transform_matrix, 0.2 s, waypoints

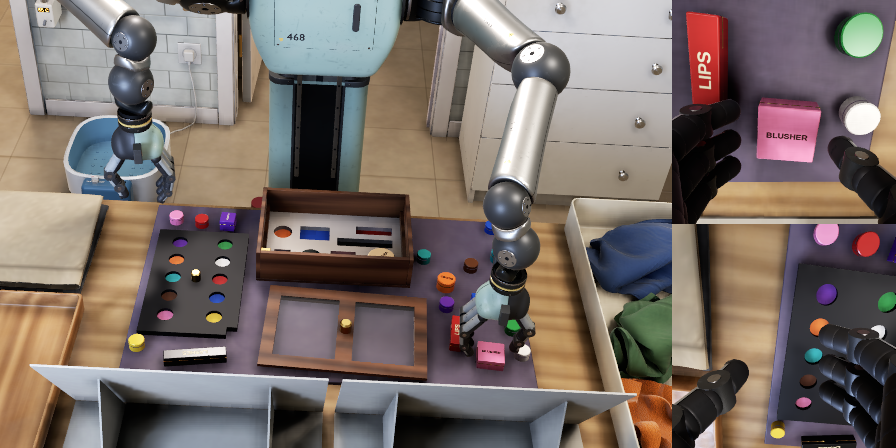R 413 -332 177, 1 1 -100, -17 98 1, 50, tips 0 -35 145, 23 33 146, 0 33 146, -23 33 146. L 661 314 56, -2 0 -100, 11 99 -1, 62, tips 0 41 145, 23 -38 147, 0 -38 147, -23 -39 147. Base. Camera 1822 -46 1314, -76 4 -65, 1 100 6
right matrix: -0.985 -0.174 0.005 0.413 -0.174 0.985 0.008 -0.332 -0.007 0.007 -1.000 0.177; gripper: 0.050; thumb: 0.000 -0.035 0.145; index: 0.023 0.033 0.146; middle: 0.000 0.033 0.146; ring: -0.023 0.033 0.146
left matrix: -0.994 0.110 -0.017 0.661 0.111 0.994 -0.004 0.314 0.016 -0.006 -1.000 0.056; gripper: 0.062; thumb: 0.000 0.041 0.145; index: 0.023 -0.038 0.147; middle: 0.000 -0.038 0.147; ring: -0.023 -0.039 0.147
base: 0.000 0.000 0.000

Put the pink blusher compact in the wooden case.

right matrix: -0.985 -0.174 0.005 0.414 -0.174 0.985 0.008 -0.332 -0.007 0.007 -1.000 0.177
left matrix: -0.994 0.111 -0.015 0.661 0.111 0.994 -0.003 0.314 0.015 -0.005 -1.000 0.055; gripper: 0.061; index: 0.023 -0.039 0.147; middle: 0.000 -0.039 0.147; ring: -0.023 -0.039 0.146
base: 0.000 0.000 -0.001
